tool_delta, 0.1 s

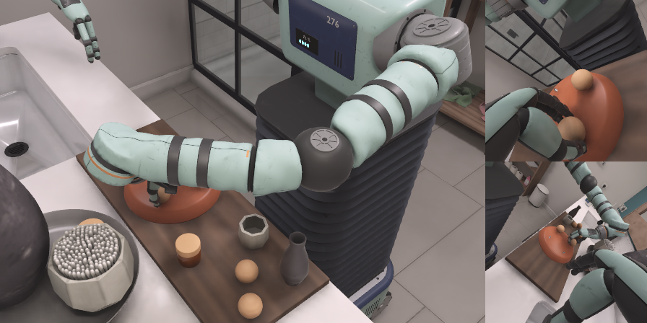R -319 500 893, 0 100 0, 55 0 -83, 81, tips 13 -10 103, 18 89 104, 3 90 105. L -144 634 606, -1 100 1, -21 0 -98, 32, tips 13 -17 105, 19 -60 105, 3 -61 105. Base. Camera 696, 0 68 74, 100 0 0

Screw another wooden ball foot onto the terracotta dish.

R500500500t500500500 L500500500499500508502t500500500i500498500m500499500 B500500500
